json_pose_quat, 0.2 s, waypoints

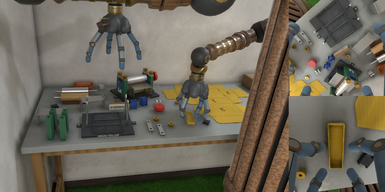R 389 33 38, 0 0 -100, -92 -40 0, 74, tips 0 -47 179, 46 0 179, 0 46 179, -47 0 179. L 508 379 298, 0 0 -100, 0 100 0, 195, tips 0 110 179, 110 0 179, 0 -110 179, -110 0 179. Base. Camera -489 649 594, 84 -35 -41, -36 -93 6
{"right": {"position": [0.389, 0.033, 0.038], "rotation": [0.000, -0.836, 0.548, 0.001], "gripper": 0.074, "thumb": [0.000, -0.047, 0.179], "index": [0.046, 0.000, 0.179], "middle": [0.000, 0.046, 0.179], "ring": [-0.047, 0.000, 0.179]}, "left": {"position": [0.508, 0.379, 0.298], "rotation": [0.000, 0.002, 1.000, 0.000], "gripper": 0.195, "thumb": [0.000, 0.110, 0.179], "index": [0.110, 0.000, 0.179], "middle": [0.000, -0.110, 0.179], "ring": [-0.110, 0.000, 0.179]}, "base": [0.000, 0.000, 0.000]}

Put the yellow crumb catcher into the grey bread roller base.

{"right": {"position": [0.390, 0.033, 0.036], "gripper": 0.073, "thumb": [0.000, -0.046, 0.179], "index": [0.047, 0.000, 0.179], "middle": [0.000, 0.047, 0.179]}, "left": {"rotation": [0.001, 0.003, 1.000, 0.000]}}
